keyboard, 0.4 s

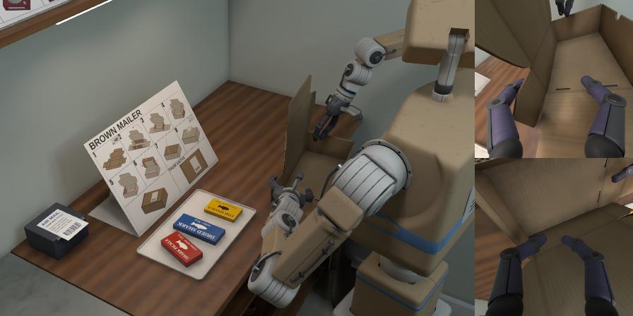R 264 949 1439, -42 90 -12, -57 -37 -73, 24, tips 0 -20 146, 0 20 147. L 163 1007 1262, 15 33 93, 93 27 -25, 91, tips 0 54 146, 0 -53 146. Base. Camera 1058, 0 58 81, 100 0 0

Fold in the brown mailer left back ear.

R> a23 f48 s27 k5 e9 x1 L> a6 r3 s13 k4 q7 l9 x1
